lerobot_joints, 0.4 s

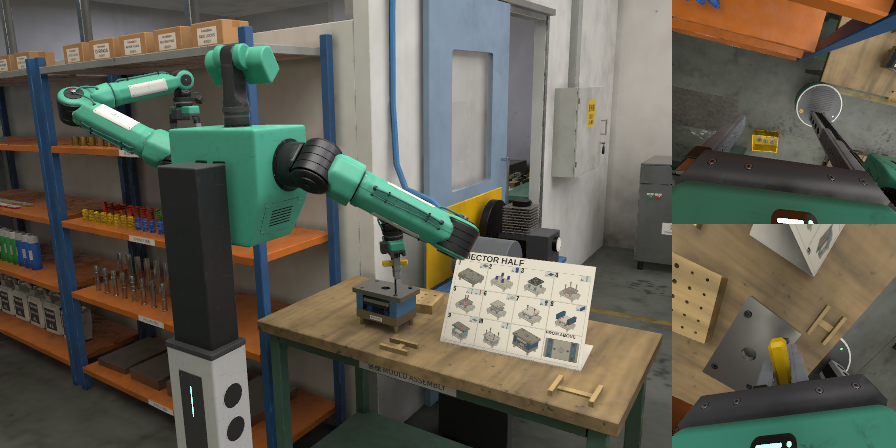R joints 44 47 -64 114 -125 93 107, 494 -233 205, 5 -5 -100, -74 -67 0, 15. L joints 41 122 -18 120 125 -100 17, 301 504 642, 0 0 -100, 0 -100 0, 110. Torso joints 867. Base. Camera -1069 -1122 773, 79 57 -22, 58 -82 -4
{"right_j1.pos": 44.4, "right_j2.pos": 47.3, "right_j3.pos": -64.5, "right_j4.pos": 113.9, "right_j5.pos": -125.0, "right_j6.pos": 93.1, "right_j7.pos": 106.9, "right_grip.pos": 14, "left_j1.pos": 41.5, "left_j2.pos": 122.4, "left_j3.pos": -18.0, "left_j4.pos": 120.2, "left_j5.pos": 125.1, "left_j6.pos": -100.0, "left_j7.pos": 16.6, "left_grip.pos": 100, "t1.pos": 866.7, "forward.pos": 0.0, "left.pos": 0.0, "turn_left.pos": 0.0}

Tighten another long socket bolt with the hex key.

{"right_j1.pos": 50.3, "right_j2.pos": 50.2, "right_j3.pos": -72.1, "right_j4.pos": 114.4, "right_j5.pos": -121.3, "right_j6.pos": 85.2, "right_j7.pos": 55.3, "right_grip.pos": 0, "left_j1.pos": 41.4, "left_j2.pos": 122.4, "left_j3.pos": -17.9, "left_j4.pos": 120.2, "left_j5.pos": 125.1, "left_j6.pos": -100.0, "left_j7.pos": 16.6, "left_grip.pos": 100, "t1.pos": 866.5, "forward.pos": 0.0, "left.pos": 0.2, "turn_left.pos": 0.0}
